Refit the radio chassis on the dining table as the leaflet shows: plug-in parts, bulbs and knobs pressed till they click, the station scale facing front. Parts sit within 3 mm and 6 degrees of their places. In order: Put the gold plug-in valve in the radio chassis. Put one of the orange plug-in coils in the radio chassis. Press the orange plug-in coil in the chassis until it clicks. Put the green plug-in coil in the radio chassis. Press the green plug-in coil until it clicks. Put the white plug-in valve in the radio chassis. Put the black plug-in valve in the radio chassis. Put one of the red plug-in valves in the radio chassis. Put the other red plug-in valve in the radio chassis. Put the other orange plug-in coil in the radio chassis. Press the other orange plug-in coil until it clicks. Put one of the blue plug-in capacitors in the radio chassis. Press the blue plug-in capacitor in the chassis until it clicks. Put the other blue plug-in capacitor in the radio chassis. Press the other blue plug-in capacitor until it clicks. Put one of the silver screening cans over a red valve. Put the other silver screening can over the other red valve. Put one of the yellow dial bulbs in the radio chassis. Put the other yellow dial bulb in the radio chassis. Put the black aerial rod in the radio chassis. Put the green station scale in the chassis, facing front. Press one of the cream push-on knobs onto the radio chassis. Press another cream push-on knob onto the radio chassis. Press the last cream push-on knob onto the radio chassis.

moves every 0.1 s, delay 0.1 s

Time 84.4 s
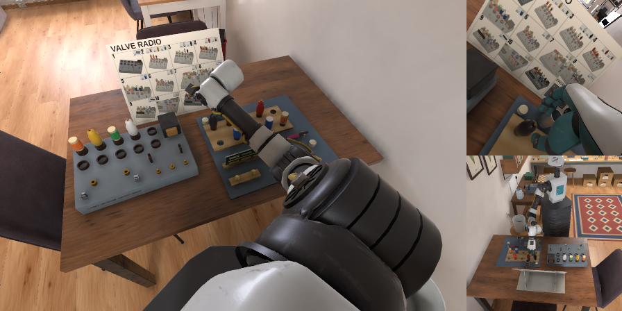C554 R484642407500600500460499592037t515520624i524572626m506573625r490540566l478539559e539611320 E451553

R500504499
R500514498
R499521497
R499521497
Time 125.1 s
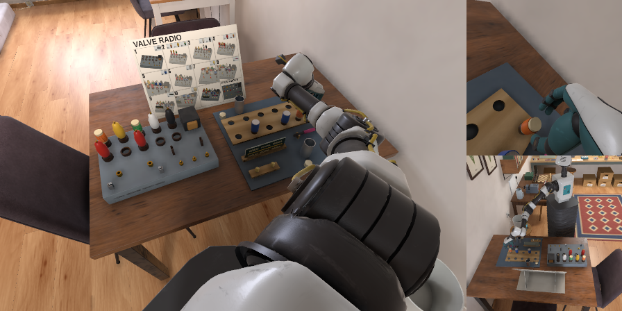C554 R571648422500600500583500555042t515518624i523576626m507575626r490540566l478539560e563591327 E451553

hold
R500508498
R500517498
R499522498
R499517499
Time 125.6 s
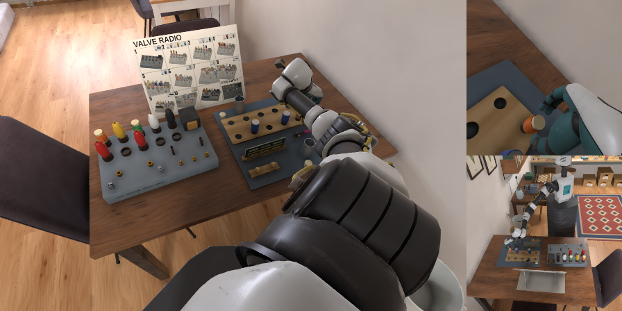C554 R571653422500600500583500555042t515518624i523576626m507575626r490540566l478539560e561594327 E451553

R499510498
hold
hold
hold
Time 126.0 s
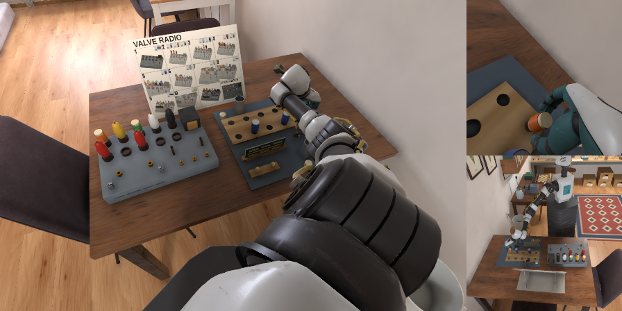C554 R571657422500600500583500555042t515518624i523576626m507575626r490540566l478539560e557596327 E451553

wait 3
R500497498
hold
R500497498
hold
hold
Rt500504501i500493500m500494500
hold
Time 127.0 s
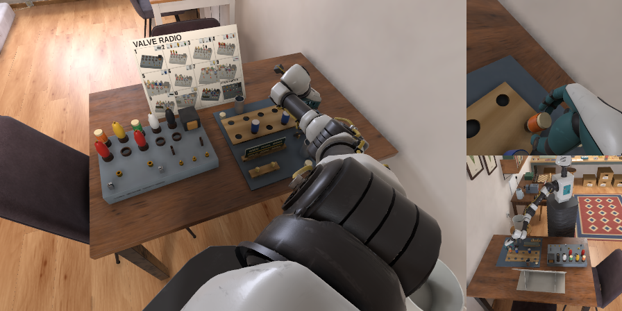C554 R571657422500600500583500555042t515518624i523576626m507575626r490540566l478539560e558596327 E451553

Rt500504500i500493499m500494499
Rt500505500i500493500m500494500
Rt500505500i500494500m500495500
Rt500504500i500494500m500495500
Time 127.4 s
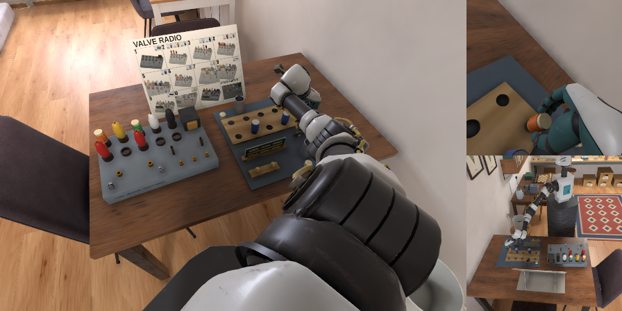C554 R571657422500600500583500555029t515523624i523567626m507568625r490540566l478539560e558596327 E451553

Rt500500499i500499500m500494500
Rt500506499i500496499m500498499
Rt501514497i499493498m499496498r500500498l501500498
Rt502519495i499491497m499494496r500500497
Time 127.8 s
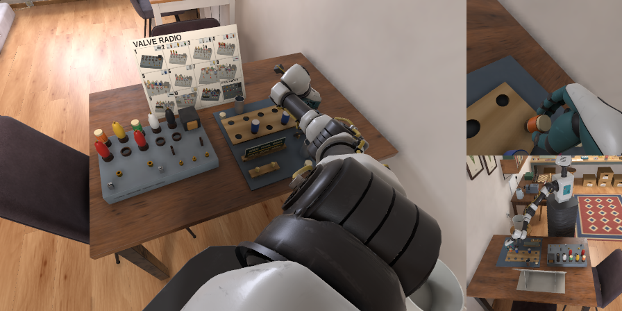C554 R571657422500600500583500555025t515523624i524564626m507563626r490540566l478539560e558596327 E451553

R499488498t501514497i499492498m500494498r500500497l501500497
R497472498t501514497i499491498m500494498r500500497
R492457496500497500500t501515496i498491497r500500497l501500498
R482450492500493501500t502516496i498490497m500492497r500500497l500500498
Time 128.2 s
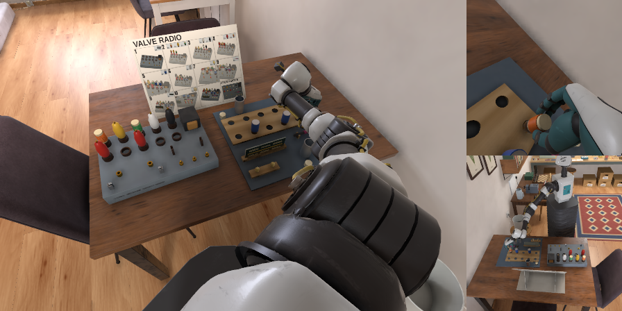C554 R571653422500600500583500555023t515526624i524563626m506564625r490540563l479540557e561594326 E451553

R471453488500489500500t502518496r500500497l500500498
R461463486500487500500t503520494i498489496m500491496l500500498
R453475483499485500500r500501497l500501498
R448485481499483501500l500501498
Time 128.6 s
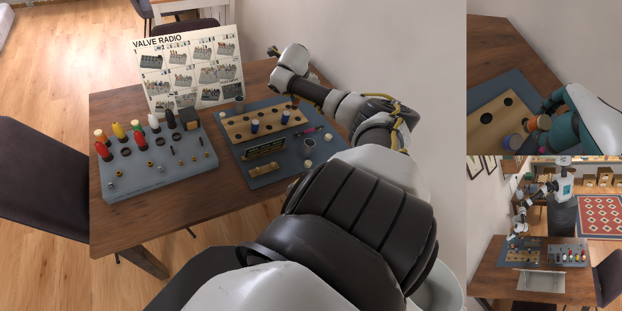C554 R560636419501600501576499565022t515526624i524563626m507564625r490540559l479540554e575578327 E451553

R444489480499481501500l500501498
R444491480499480501500
R443491480500480500500r500501499l500501499
R443491481500481500500
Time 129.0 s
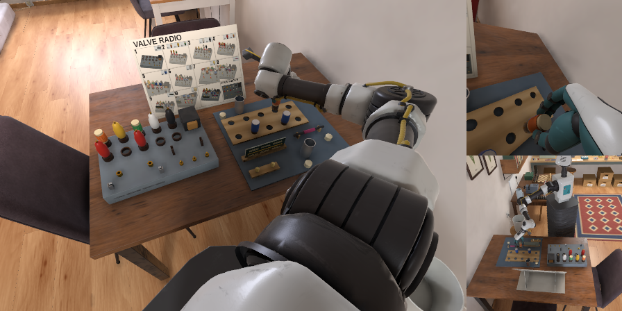C554 R539632412500600500557500582022t515526624i524563626m507563625r490541557l478541552e577574327 E451553

R443491481500481500500
R442491481500480500500r499502499
R442491480500480500500
R443492480500481501500
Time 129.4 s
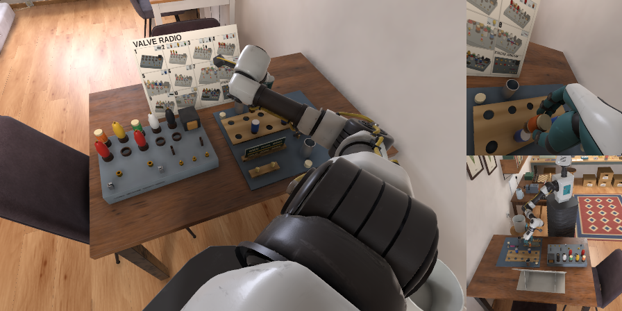C554 R520629405500600500536499593022t515526624i524563626m507563625r490541556l478542551e566595324 E451553

R444492481500481500500
R443491481500481500500
R443491481500481500500
R443491480500481500500
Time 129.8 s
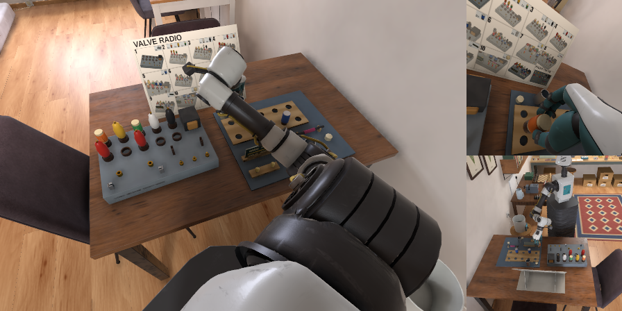C554 R494626397500600500507500600022t515526624i524563626m507563625r490543556l478542551e545610320 E451553

R444491480500480500500
R443491480500480500500
R444491480500480500500
R444491480500481501500
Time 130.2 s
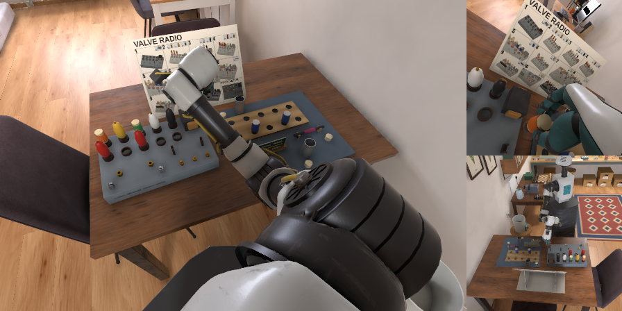C554 R472623389500600500480500598022t515526624i524563626m507563625r490543556l478542551e522617314 E451553

R445491481500481501500
R444491480500481501500
R444491480500481500500
R444491480500481500500
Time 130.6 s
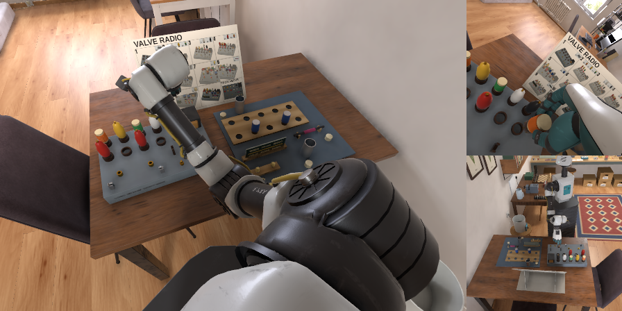C554 R449620382500600500455500589022t515526624i524563626m507563625r490543556l478542551e501616309 E451553

R445492481501481500500
R446495481501481501500
R452505482500483501500
R459519484500486501500
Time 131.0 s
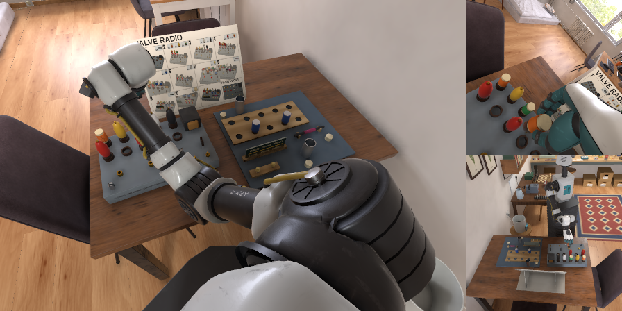C554 R427618375500600500433500574022t515526624i524563626m507563625r490543556l478542551e485610304 E451553

R467535487500489500500
R475544491500492500500
R483545493500494501500
R492539496
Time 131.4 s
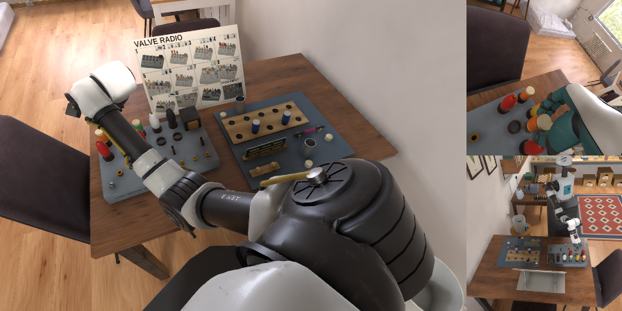C554 R413630370500600500421500562022t515526624i524563626m507563625r490543556l478542551e480609299 E451553

R499527498
R501512499
hold
hold
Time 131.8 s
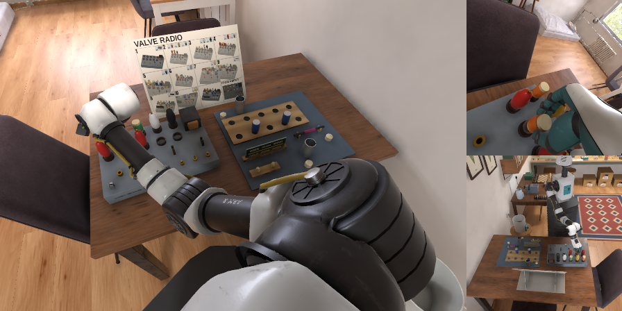C554 R411642369499600500420500560022t515526624i524563626m507563625r490543556l478542551e481611297 E451553

hold
hold
hold
R501499499
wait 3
